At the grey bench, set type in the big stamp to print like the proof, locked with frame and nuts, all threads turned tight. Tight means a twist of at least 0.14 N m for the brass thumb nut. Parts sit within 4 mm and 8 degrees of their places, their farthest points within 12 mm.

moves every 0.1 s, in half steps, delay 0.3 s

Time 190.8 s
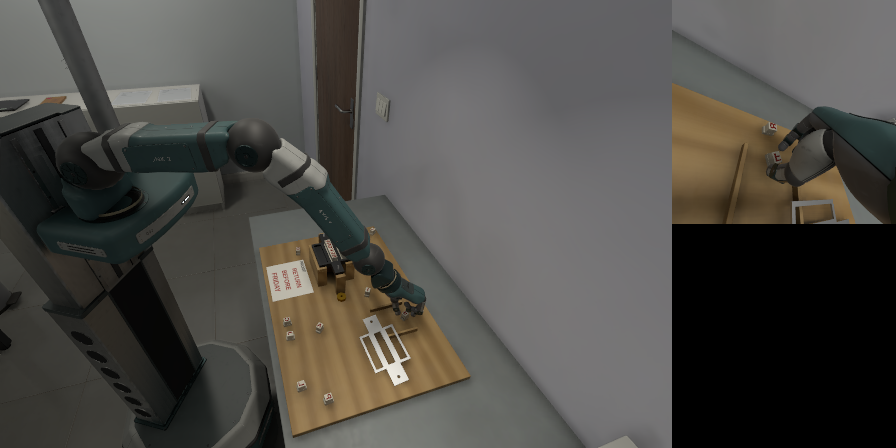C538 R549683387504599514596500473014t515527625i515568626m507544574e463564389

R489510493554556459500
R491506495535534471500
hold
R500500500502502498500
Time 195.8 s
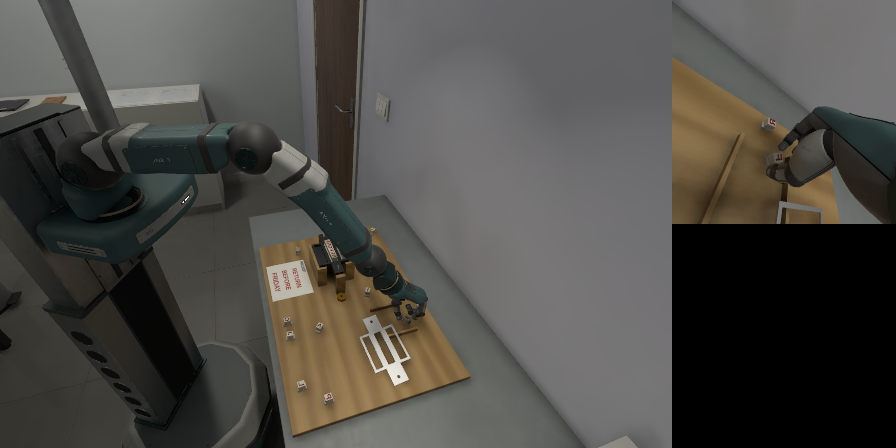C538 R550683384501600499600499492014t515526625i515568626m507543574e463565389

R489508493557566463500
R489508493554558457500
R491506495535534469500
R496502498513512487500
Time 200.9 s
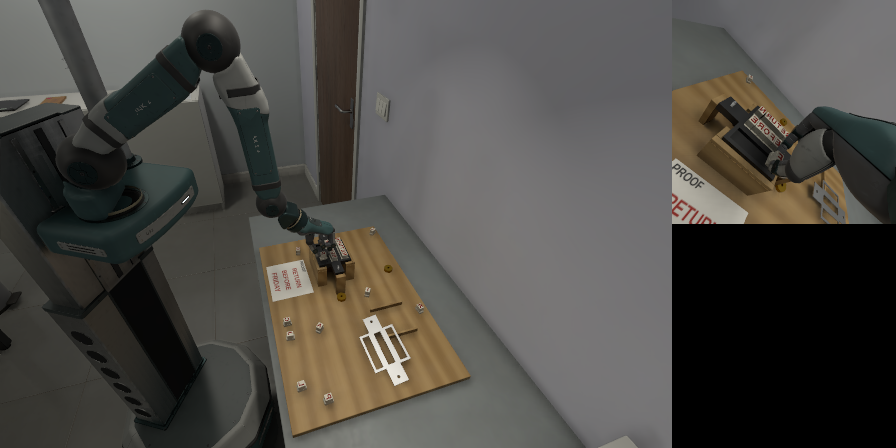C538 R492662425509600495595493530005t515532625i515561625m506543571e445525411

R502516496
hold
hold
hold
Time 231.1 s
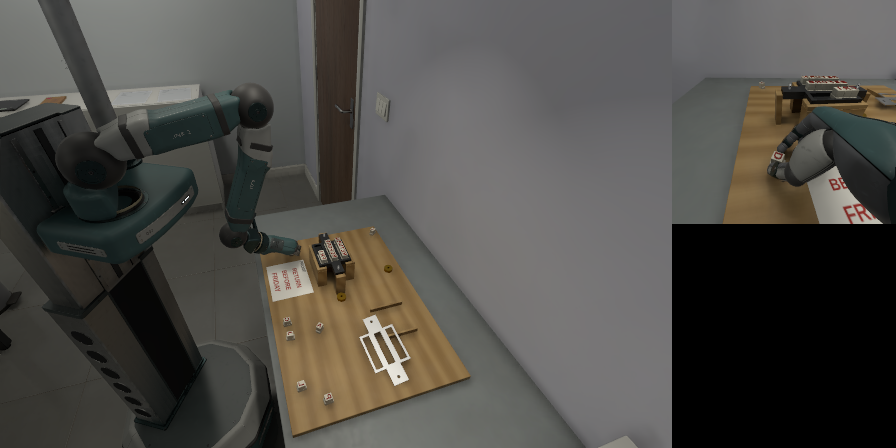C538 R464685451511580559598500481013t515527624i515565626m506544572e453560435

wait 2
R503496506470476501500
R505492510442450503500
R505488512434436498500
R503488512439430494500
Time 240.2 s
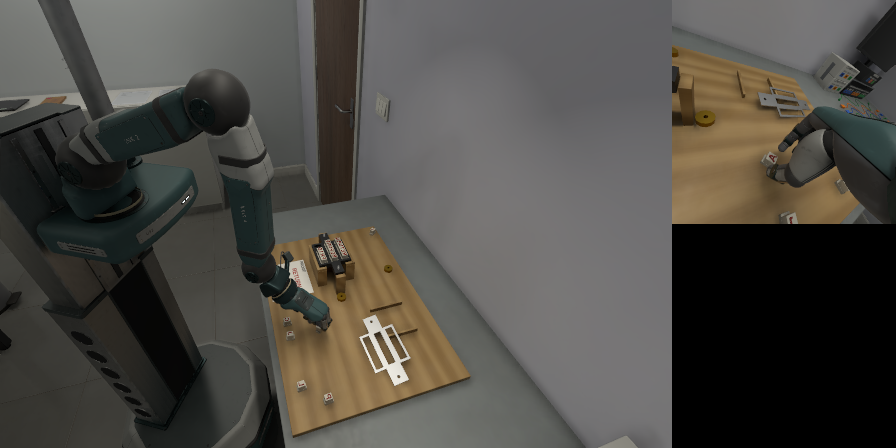C538 R490680376509598517588500453014t515526625i515567626m506544574e454541378

R504518502
R504516502t501507500i501493500
R504508502
Rt500506500i501493500
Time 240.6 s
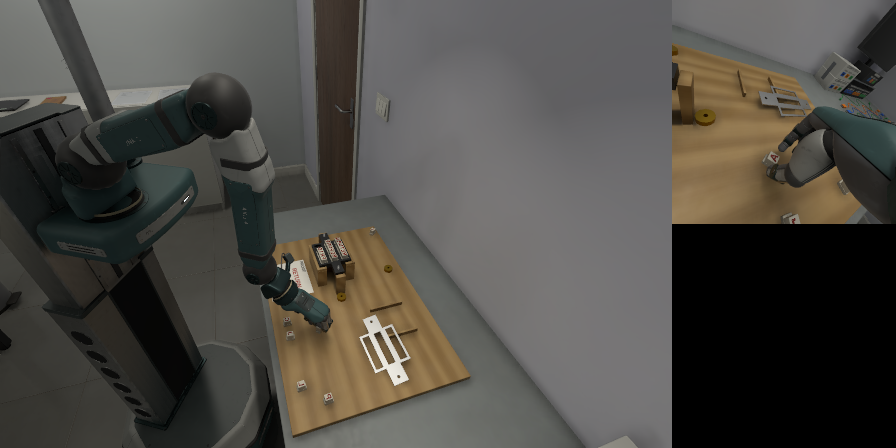C538 R490683376509598517589500454014t515526625i515567626m506544574e455543378

Rt500505500i501495500
Rt500501499i500497499
Rt500502499i500496499m500500499
R500502500504504498500m500500498
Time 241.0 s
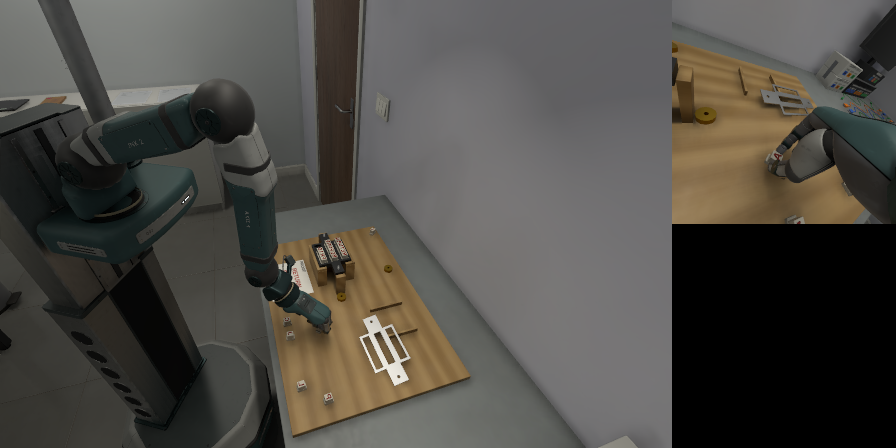C538 R491684377509598517589500454004t515533625i516560626m506544574e456544378

R498502500513520491500i500498499
R496504498525536484500m500500498
R496504496530542477500
R494506499532542473500
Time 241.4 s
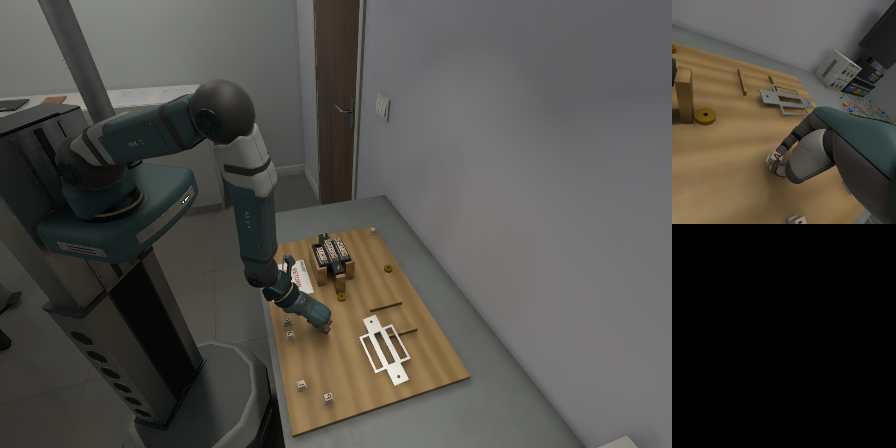C538 R491684377513597520586500448004t515532624i516558626m506544573e456545378

R494506499531538469500
R494506499527534469500t500501500
R496504500518520478500i500499500
R498502500t500499500i500501500
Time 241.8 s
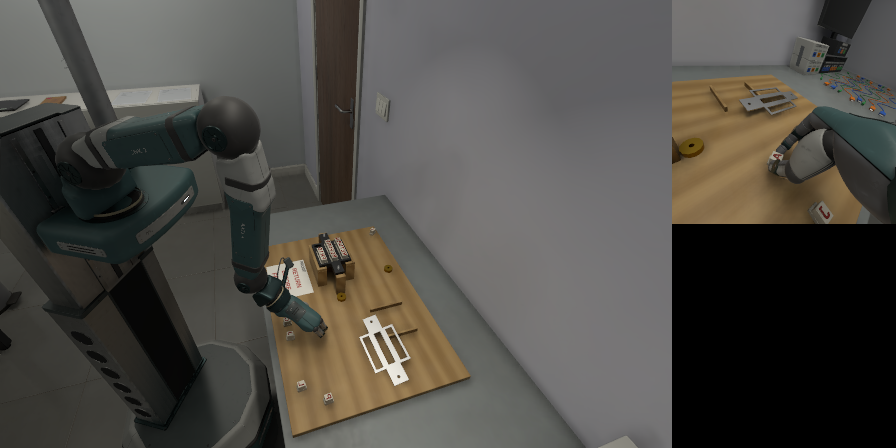C538 R491684377538586534566500425004t515532624i516558625m507544572e458553376

Rt500497500i500504500
Rt500495500i499506500
Rt500494500i499508500m500500501
Rt500497500m500500502
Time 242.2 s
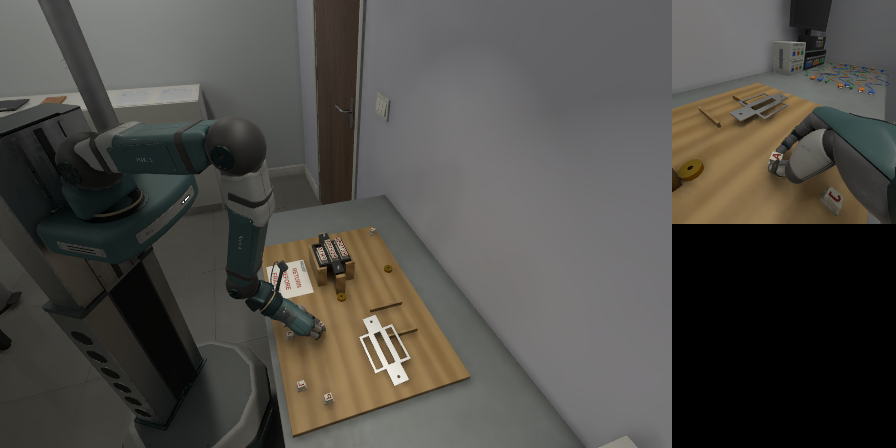C538 R491684377549579536559500420006t515531624i516559625m507544572e459558376

hold
Rm500500502
hold
hold
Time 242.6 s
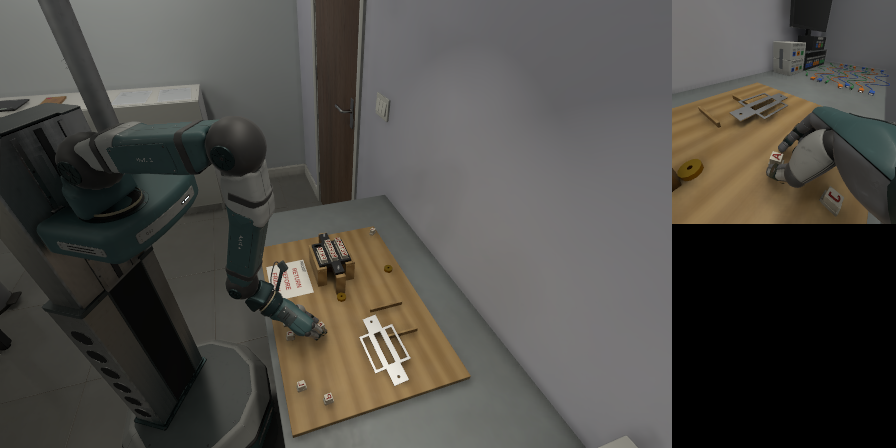C538 R491685377549579536559500420014t515526624i515567625m507544574e459558376

hold
R506496503480476522500
R513490505460450542500
R513488505450436545500
R509490507449430537500
R507492509448426529500
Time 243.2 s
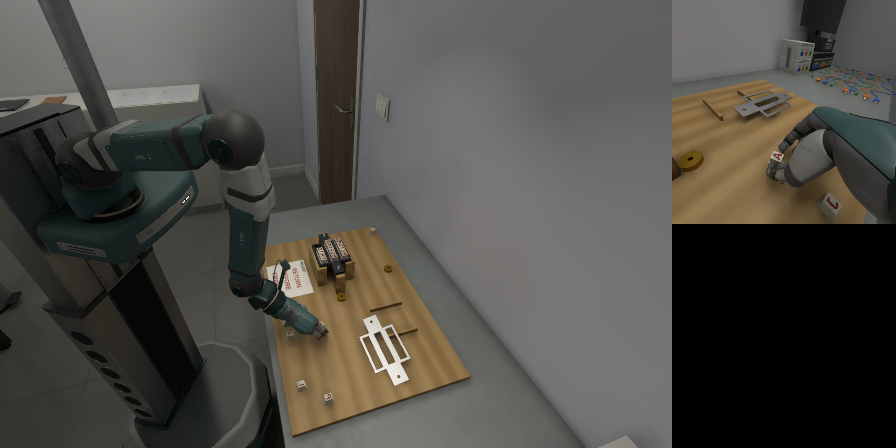C538 R492684377531590531572499431014t515526624i515567625m507544574e458551377

R505494510448424519500
R501498512447424511500
R499500512446424503500
R497504512443426495500
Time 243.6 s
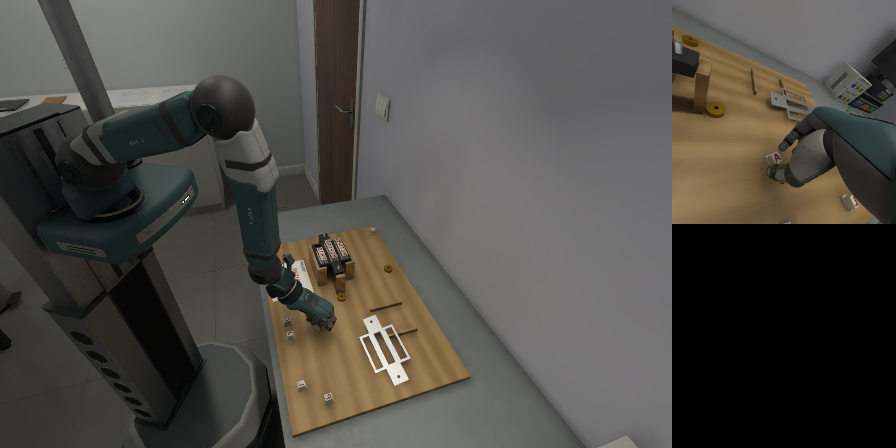C538 R492683378501600501598499478014t515527624i515567625m507544574e456543381

R493508511441428488500
R491510511438434478500
R491510509439442472500t500505500i500494500
R492506505462466479500i501490500
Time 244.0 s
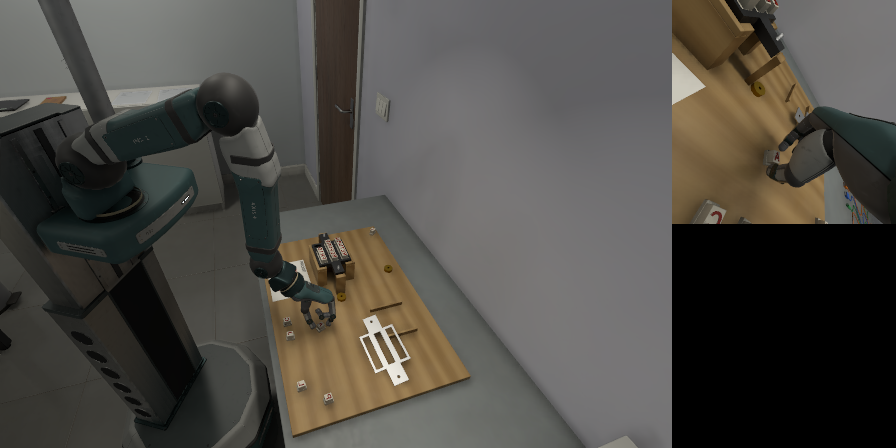C538 R492683378513592463595499532014t515527624i515567625m507544574e457545385

R496500502485488493500t500505500i500495500
Rt500505500i501494500
R500500500500500500500t500501499i500498499
Ri500496499m500500499
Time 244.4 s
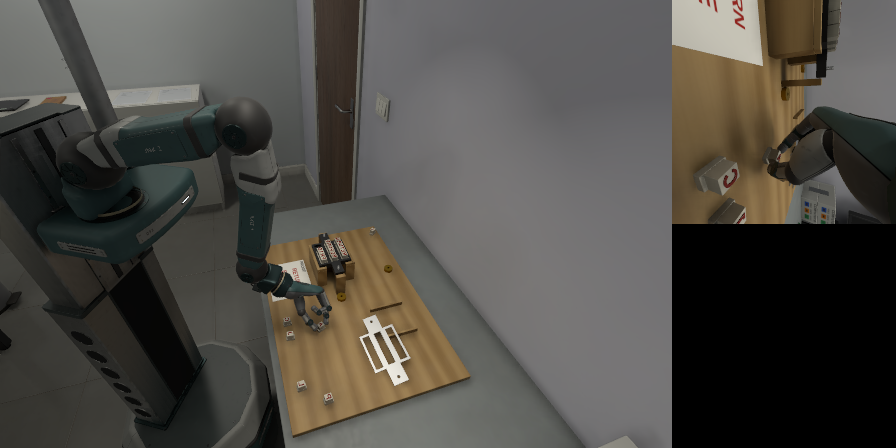C538 R491684379537575446582500557007t515531625i515561626m507544574e461554387

R502500500504504502500t500501499i500497499m500500498
R504498498523520512500
R506498497544540520500i500499500m500500498
R506498495554552519500
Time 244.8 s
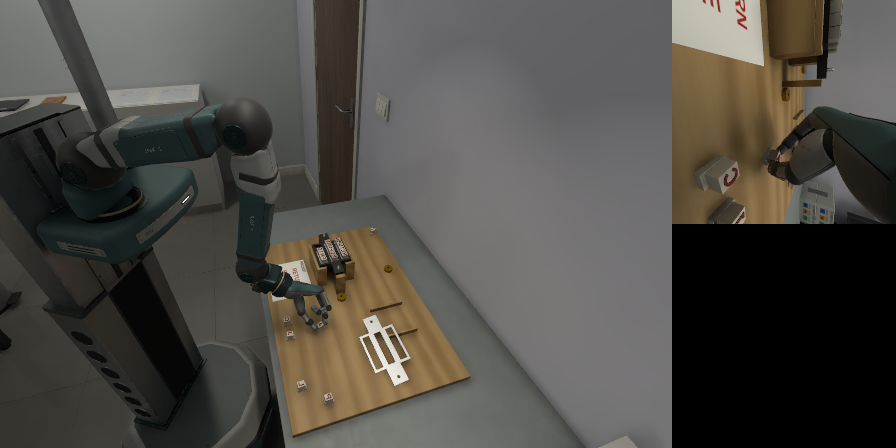C538 R491684379537576446583500556007t515530624i516559625m507544574e460554387

R506498495556558515500
R504498496553560507500
R502498496550562501500
R500500496550562493500t500501500i500499500
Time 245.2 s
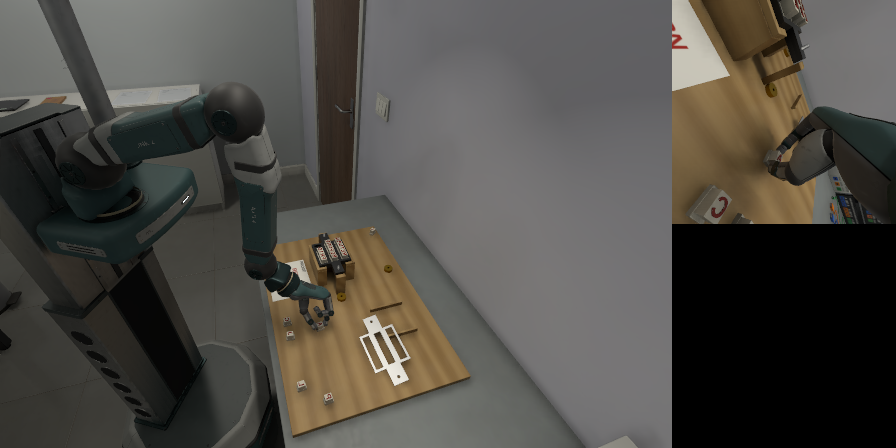C538 R491684379511595469597497524007t515531624i516560626m507544572e458546385

R499500494545558490500t500499500i500501500
R500498496t500496500i500503500
R500496500504504500500t501501500i501496499m500499502
Rt501503500m500499501
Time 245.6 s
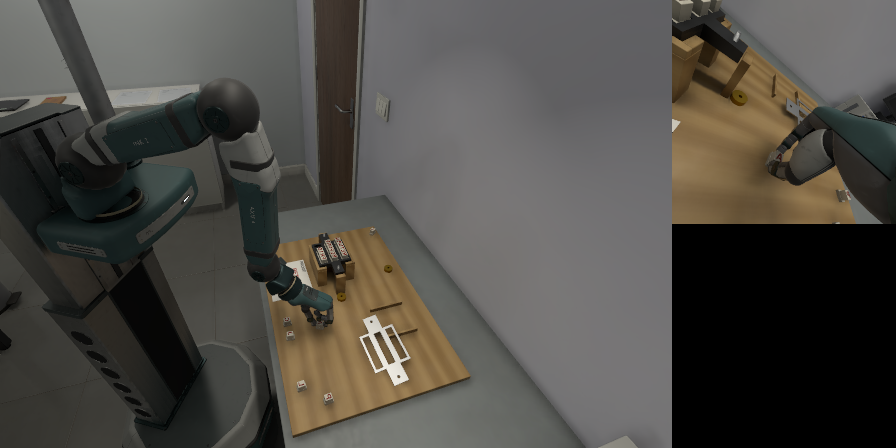C538 R491684380507600501597493478007t515530624i515560626m507544572e457546382

R500498500
Rm500500499
R500494504500498500500
R497468534500490500500m500500499
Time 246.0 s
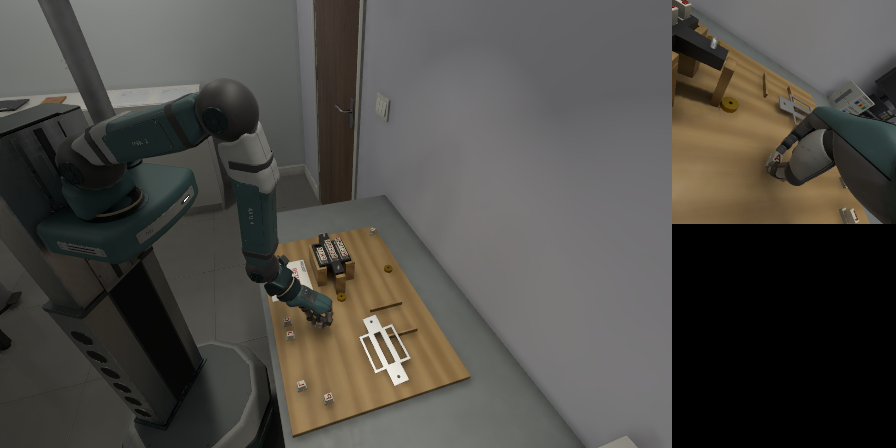C538 R491684380507600503597493476006t515530624i516559626m507543573e457545382

R496440567500484500500
R494428585500480500500
R495430593500478500500
R495432597500476500500
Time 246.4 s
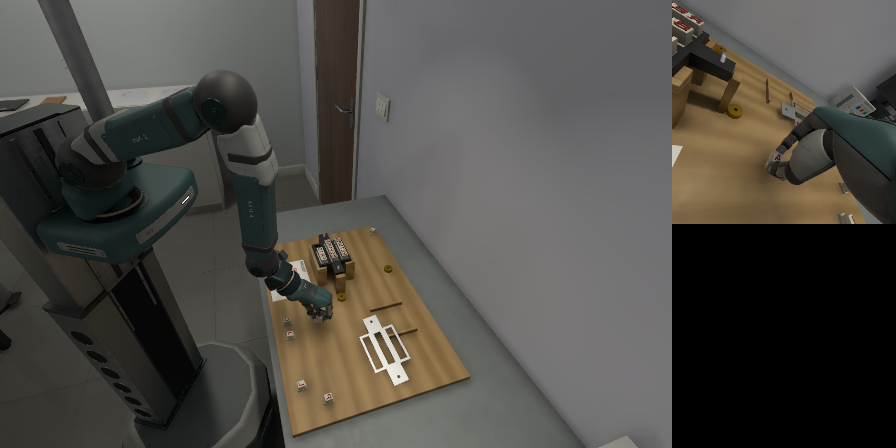C538 R491677386507600503598493482006t515530625i516559626m507543572e455539387

R495434599502476500500
R493440601502476500500
R494448605502474500500
R494470607502474500500
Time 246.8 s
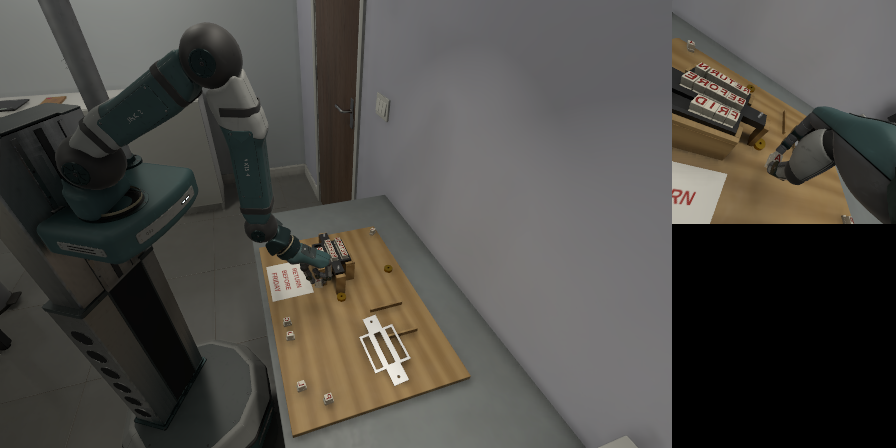C538 R490663406507600504600493499006t515530625i516559626m507543572e447525399

R494492605502476502500
R495506595502478502500
R495512579502482500500
R494522547
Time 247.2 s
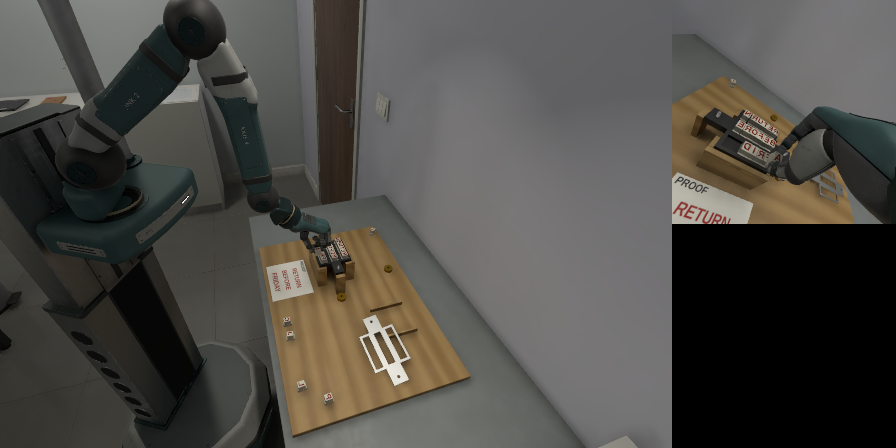C538 R488656427506600506598493517006t515530625i516559626m507543572e441519411

R498528518
R498526504
R500516502
hold
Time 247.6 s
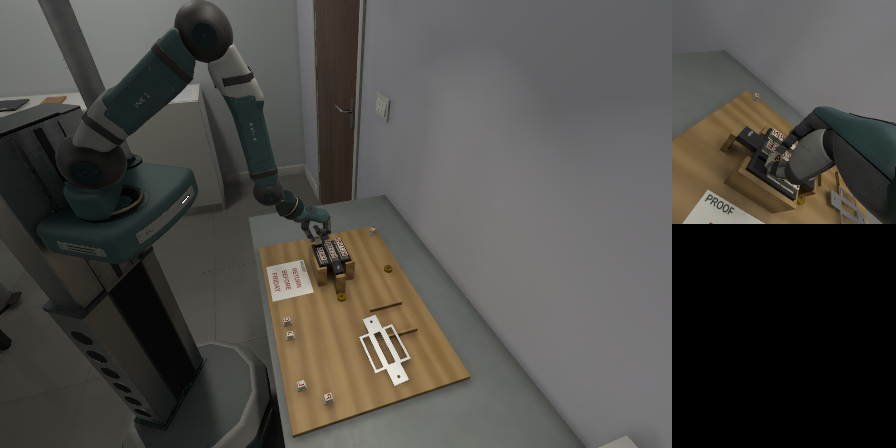C538 R488660437505600507597493525006t515530625i516559626m507543572e442523418

R500502500
hold
hold
R505504493498500504500
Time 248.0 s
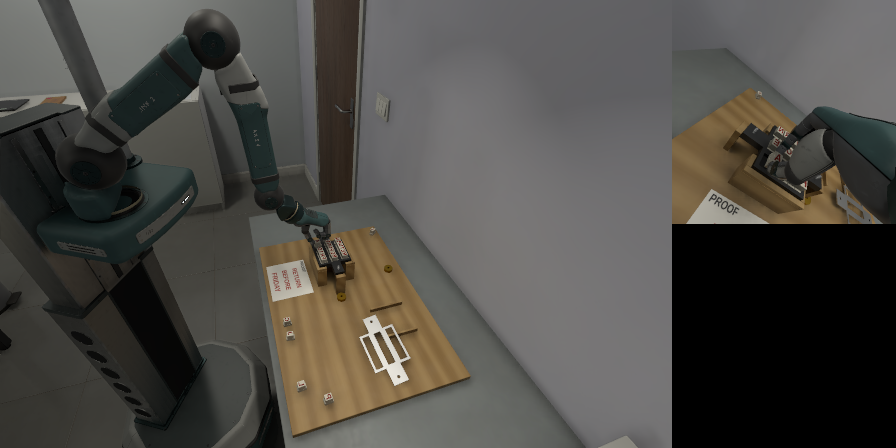C538 R488662438505600507597493525006t515530625i516559626m507543572e444525418

R509508489497500506500
R507512491496500504500
R504514496
R500510498
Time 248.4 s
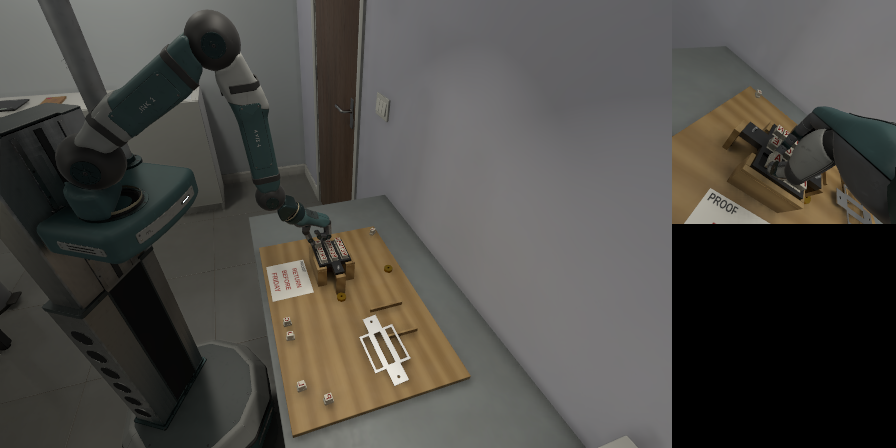C538 R489663437503600506597496525006t515530625i516559626m507543572e444525418

hold
hold
R500500498
R500500498i500498500
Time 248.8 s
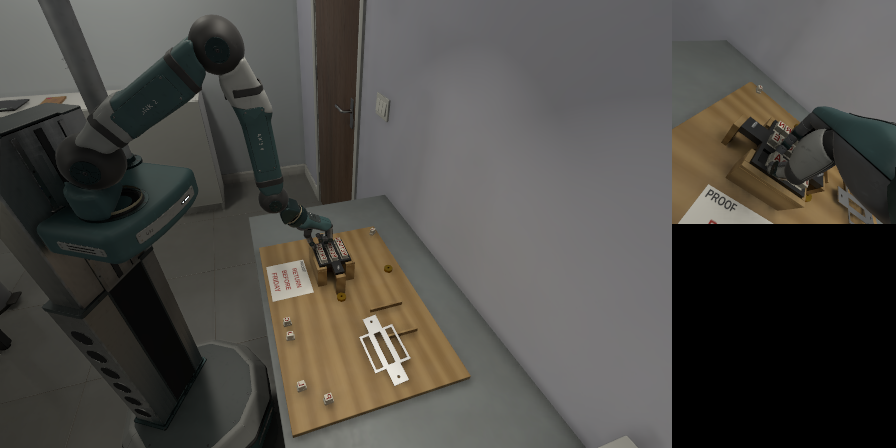C538 R489665436503600505597496525006t515530625i516559626m507543572e445527418

R498500498t500501500i500499500
R496500496t500499500i500501500
Rt500497500i500503500
hold
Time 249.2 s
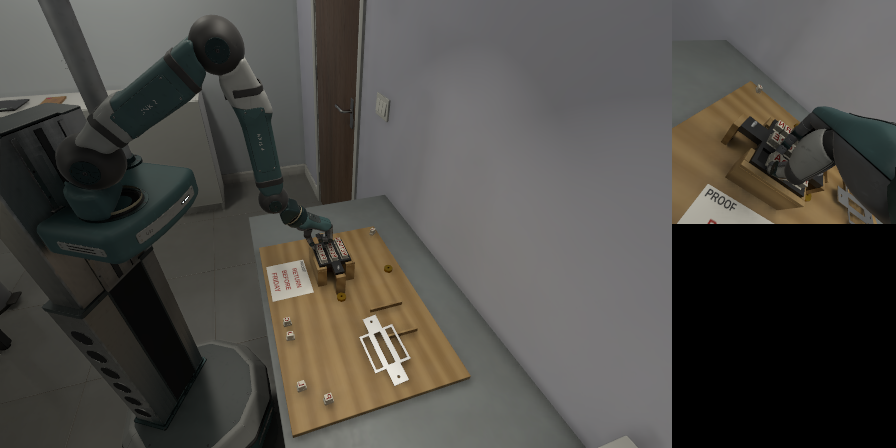C538 R489665436503600505597496525007t515530625i516559626m507543572e445527418

Rt500499500
Rt500502500i499502500m500500501
Rm500500502
R500494500
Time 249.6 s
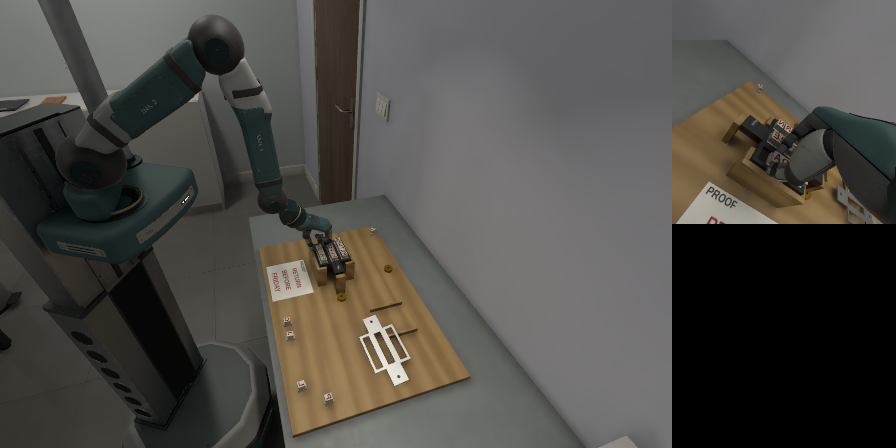C538 R489665435503600505597496525010t515527625i516562626m507543572e446527417

R500480500
R511470513498496500500t500497500i500504500
R540468544490480499500
R569476572484468496500
R580494585481464494500
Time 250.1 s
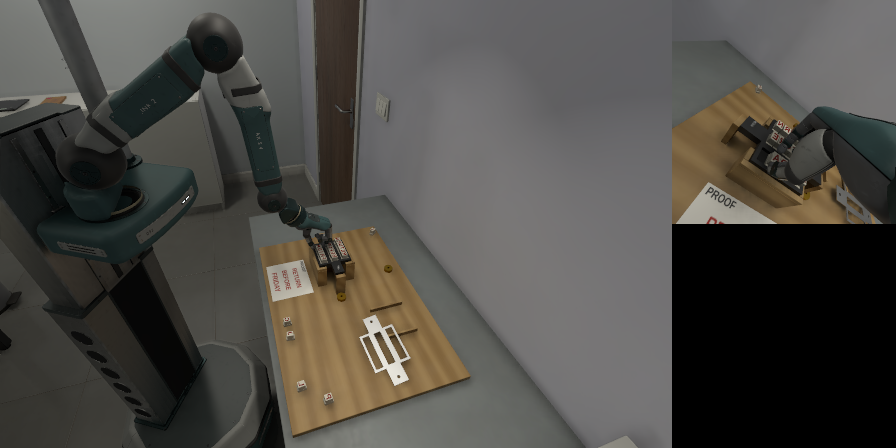C538 R489663436503600505597496525009t515529625i515563626m507543574e443524417

R578514587481464494500
R574532583483466492500
R570544580485466489500
R570552580485468489500
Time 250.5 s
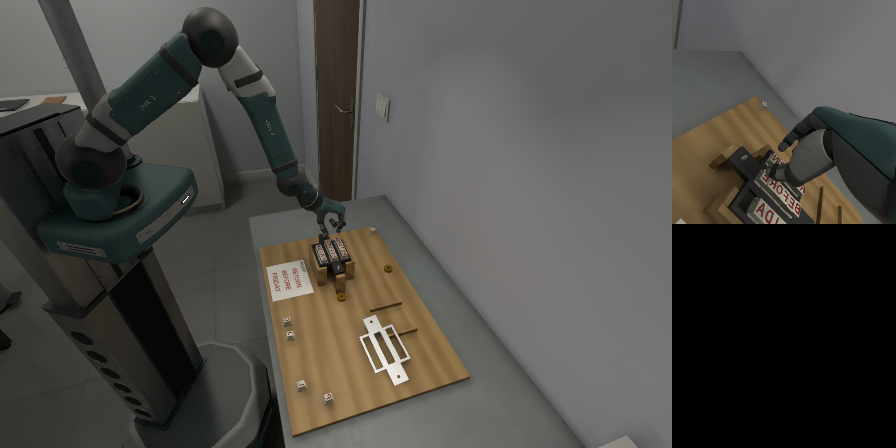C538 R503659450506600494589498546014t515526625i515567626m507543574e444528424

R570552578485468487500
R565550574487470487500
R556544565489474487500
R547538556491478489500
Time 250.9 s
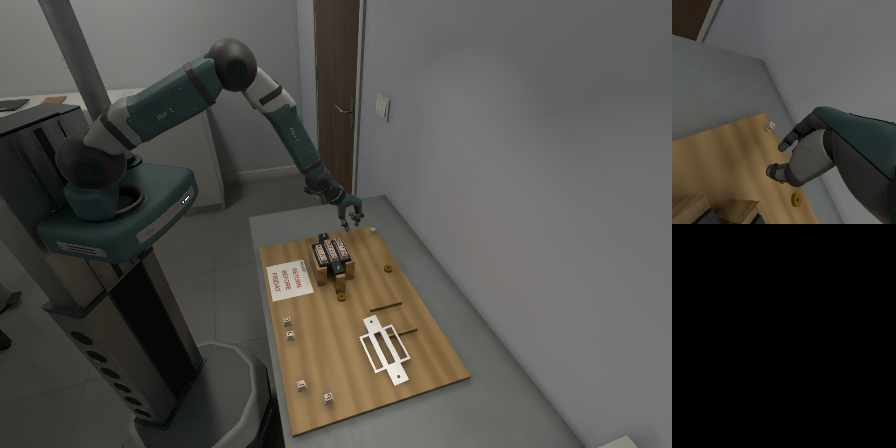C538 R517667464513598485577499564014t515526625i515567626m507543574e448540430

R536530541493484491500
R524522522
R515514507
hold
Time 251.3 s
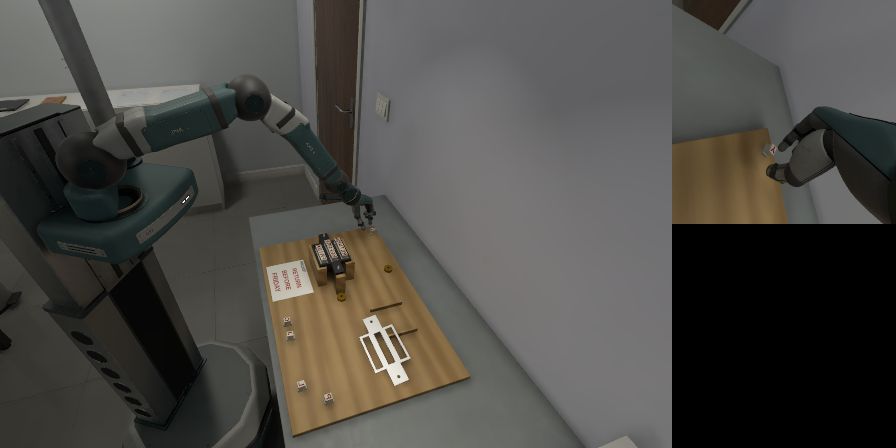C538 R531677479525595479561501579014t515526625i515567626m507543574e452561437

hold
R500500500
hold
R500502500500500498500
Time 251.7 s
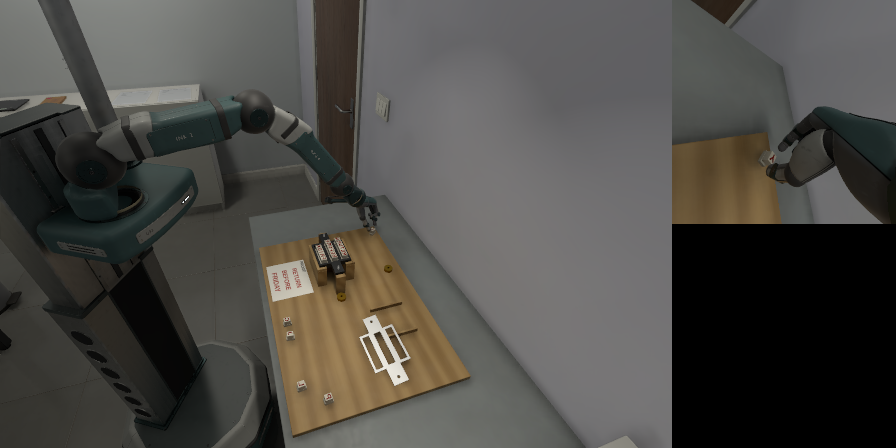C538 R534680481527594479560501580014t515526625i515567626m507543574e453564437

R502510500500498498500
R504516500498498498500
R506520499498498498500
R506516499t500507500i500493500
R502508498500498498500
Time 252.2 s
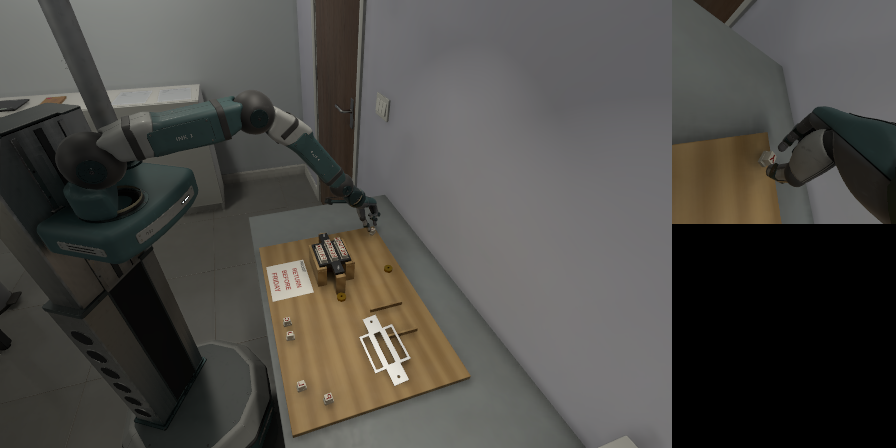C538 R534681481528594479559500580014t515526625i515567626m507543574e453566437

Rt500507500i501492500
R500498500t500506499i501495499
Rt500502499
Rm499500499
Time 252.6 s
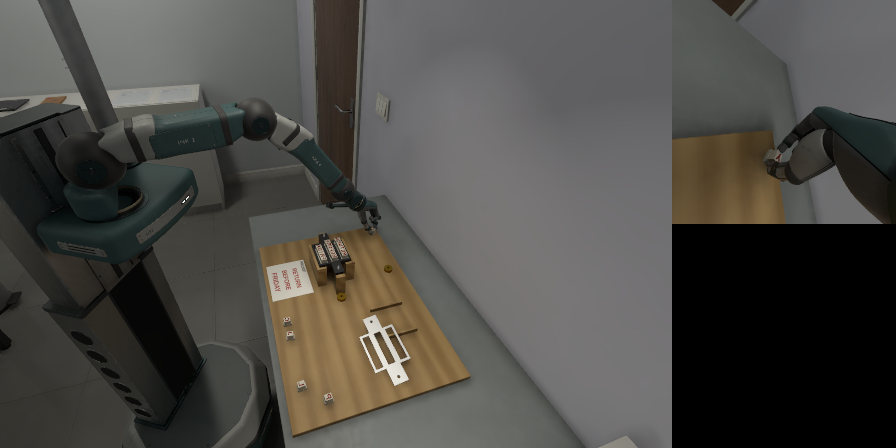C538 R535684480529593479558500581006t515531625i515561626m507543574e453568437

R500500500505508506500m499500498
R504500500518530518500
R506500497529548529500
R506500495533556531500
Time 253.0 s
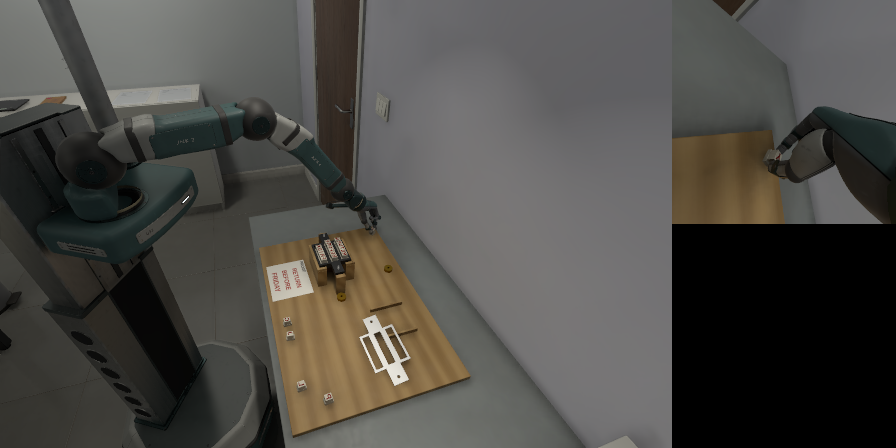C538 R535684481529593479559500581006t515531625i516560626m506543573e453569437

R504502496535560527500
R501502494538560521500
R501502494540560516500
R499502494543558512500
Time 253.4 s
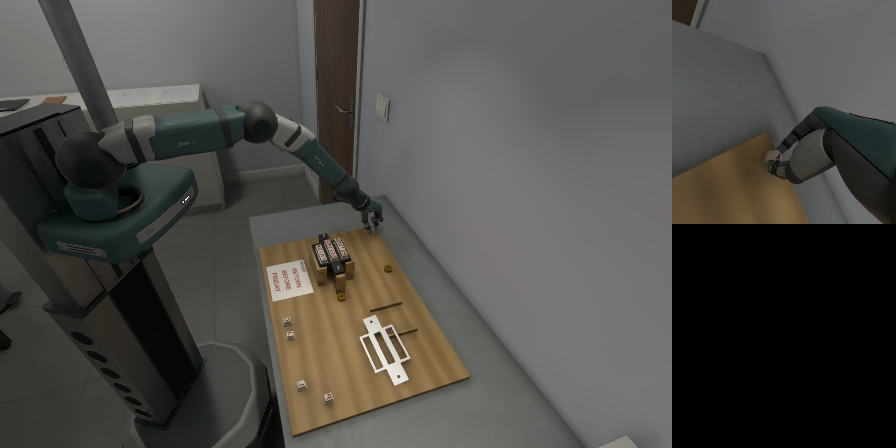C538 R535684481505600493583500556006t515531625i516560626m506543572e454570436

R497504494547558508500
R497504494549554503500
R497506494552552499500
R495508494556548495500
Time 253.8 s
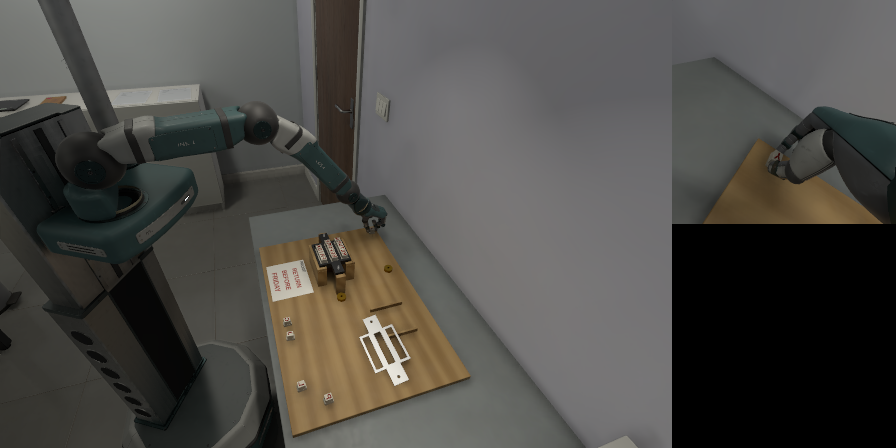C538 R535684481497597524599499515006t515531625i516560626m506543572e455569434

R495508494549538491500t501502500i500499500
R496504496528520495500t500501500
R498502498510506497500t500498500i500502500
Rt500496500i500504500
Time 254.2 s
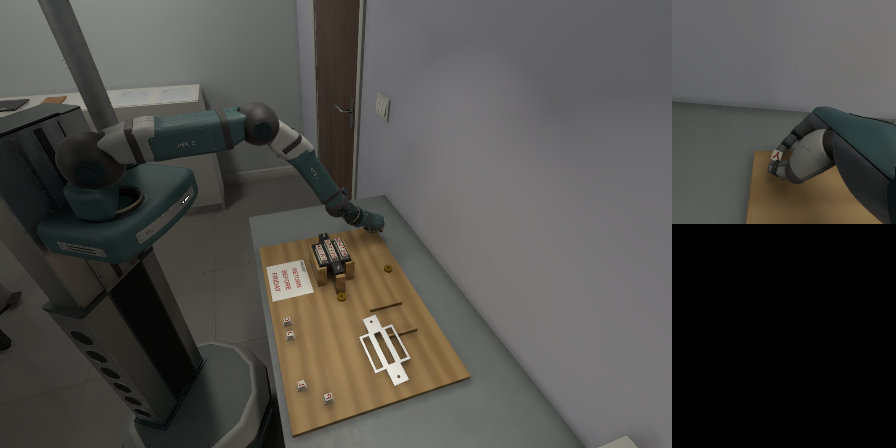C538 R535685481513581557598500479006t515531625i516560626m506543572e456572433

Rt500493500i500509500
Rt500496500i499507500m500500501
Rm500500502
Ri499500499
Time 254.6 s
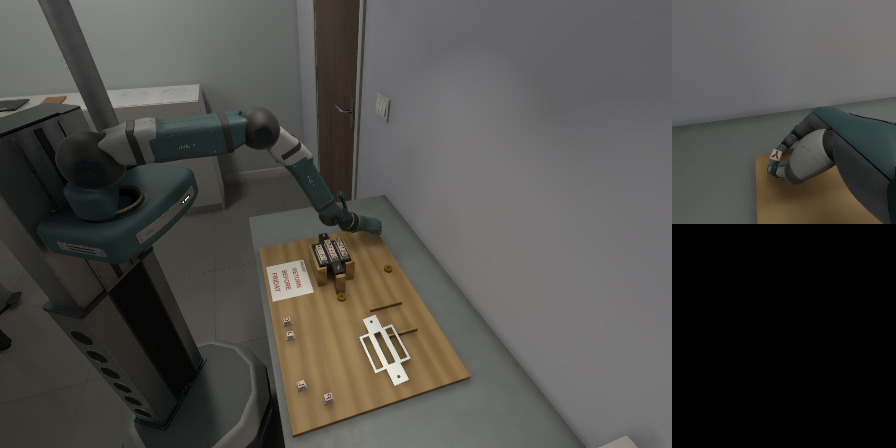C538 R534685481518576563596500473009t515529625i516562626m506543572e456572433

Rt500501500
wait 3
R505494506468478505500
R507490511437452510500
R507486513428436505500
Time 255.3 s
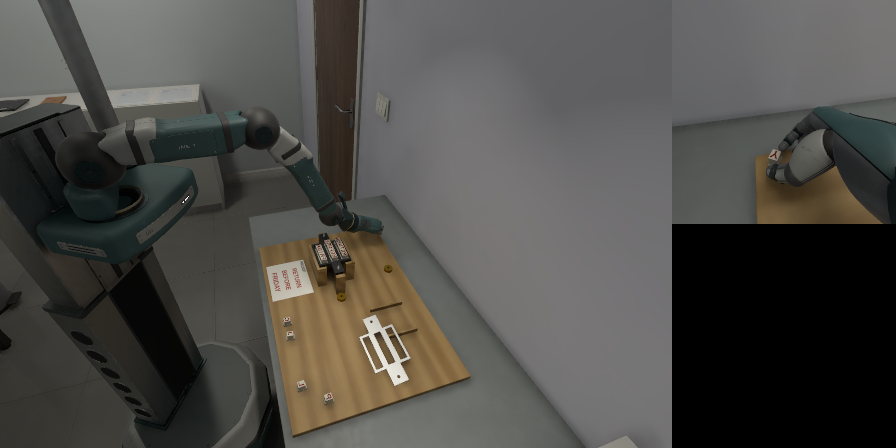C538 R535685481518576563596500474014t515526625i515567625m506543574e456572433

R503488512434430498500
R501490512439426490500
R497492512444424483500
R493498513449422475500
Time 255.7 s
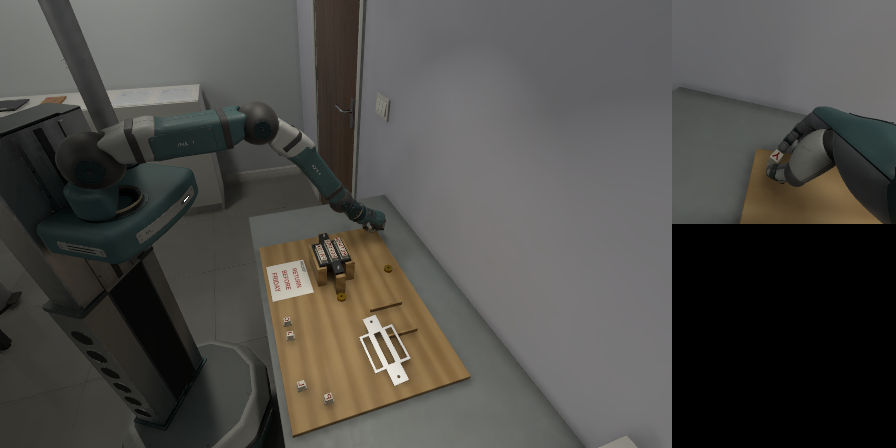C538 R535684482498596529600499509014t515526625i515567625m506543574e455570435

R491500511453422466500
R489504507456424458500
R488504505459428452500
R486508503464434441500
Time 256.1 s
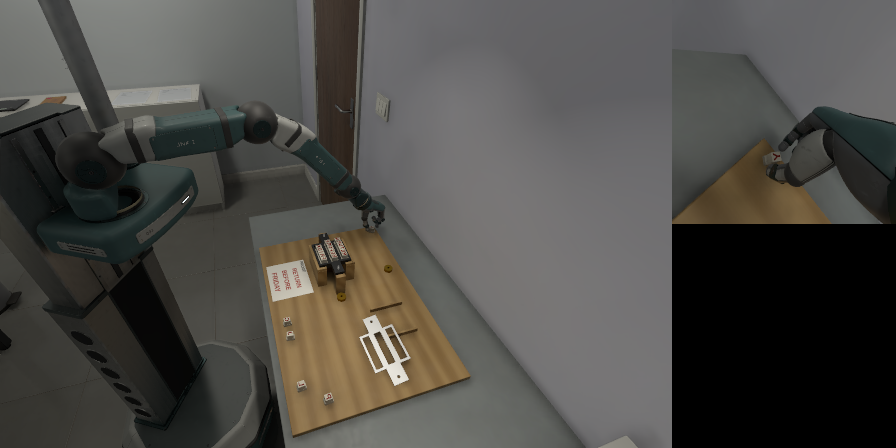C538 R535683483508599490579499561014t515526625i515567625m506543574e453570437

R486508501470444437500t500506499i500495500
R490506499482466458500t500506500i501490501
R498502498493488485500
Rt500504500i501494500
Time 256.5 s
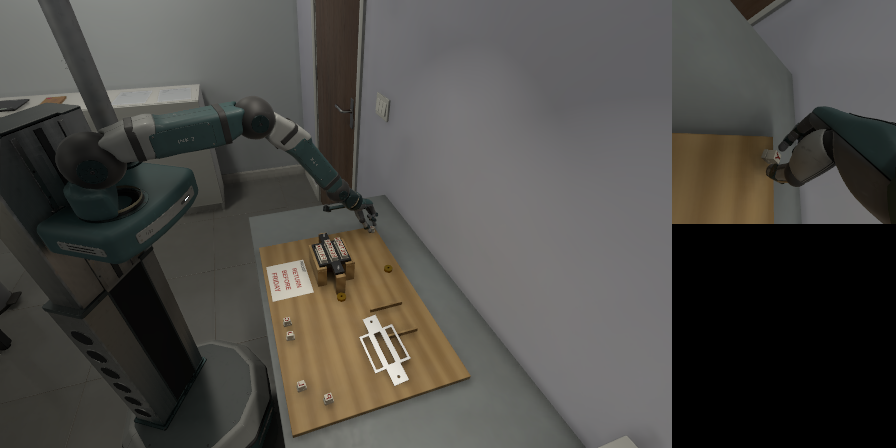C538 R534684484553582479538499592014t515526625i515567625m506543574e452569440

R500500500t500505500
Rt500502499i500495498
R500500500502502504500i500495499m500500499
R504498500510516523500m500500498
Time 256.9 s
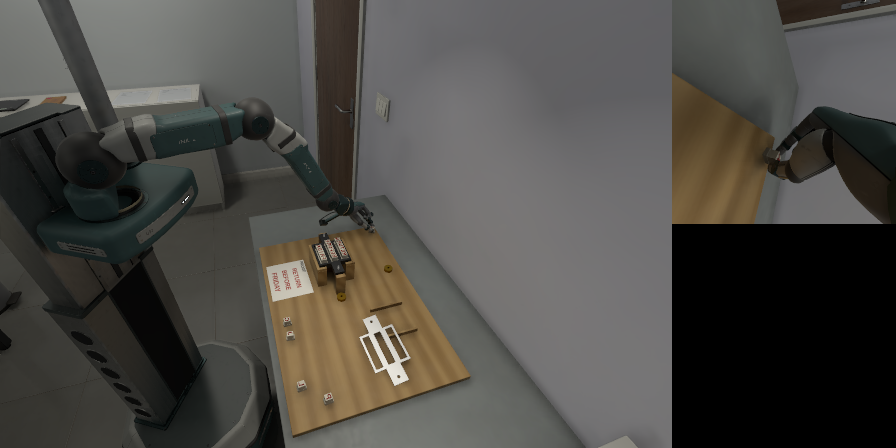C538 R534684483565573480529500596004t515532625i516558626m506543574e452569440

R506496501518532542500
R506496501523544548500m500500498
R506498501526548546500
R506498499528552542500
